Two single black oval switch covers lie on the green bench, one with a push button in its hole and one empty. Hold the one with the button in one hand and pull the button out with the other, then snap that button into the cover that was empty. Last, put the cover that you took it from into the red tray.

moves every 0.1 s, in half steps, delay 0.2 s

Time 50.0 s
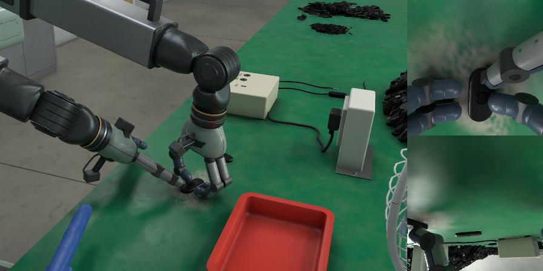C526 R482613448561563548440498580126t500424645i512574647m488574647e422563420 L500617435488599510427484566022t500520629i512481630m488481631e487551440

hold
hold
L504504498
hold
hold
hold
Lt500500501
hold
hold
L504506498
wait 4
L504504498t500500502
hold
hold
L504506499
Lt500500501
hold
hold
hold
L504506498
hold
L506504497
Lt500499500
Rt500517506
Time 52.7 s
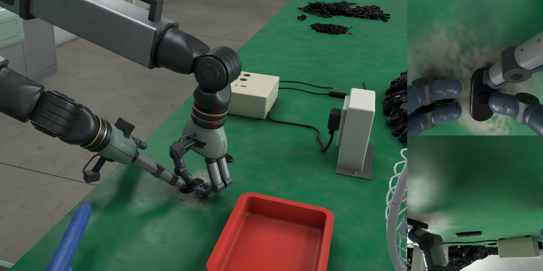C526 R482613448561563548440498580126t500424645i512574647m488574647e422563420 L501617435488599510427484566023t500521630i512481630m488481631e487551440

hold
hold
L504506499
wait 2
Lt500499500
Rt500517505 L504504498
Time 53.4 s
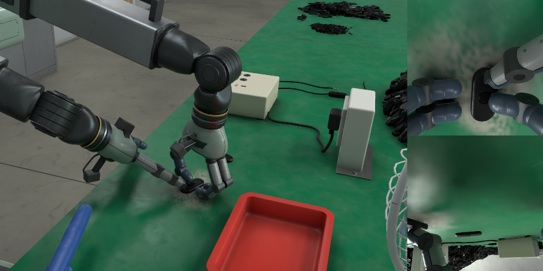C526 R482613448561563548440498580126t500424645i512574647m488574647e422563420 L501617435488599510427484566023t500521630i512481630m488481631e487551440

L506504497
Lt500499500
hold
L504506498
Lt500498499
L504504498
hold
Lt500497500
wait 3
L506504497
hold
Lt500497499
hold
hold
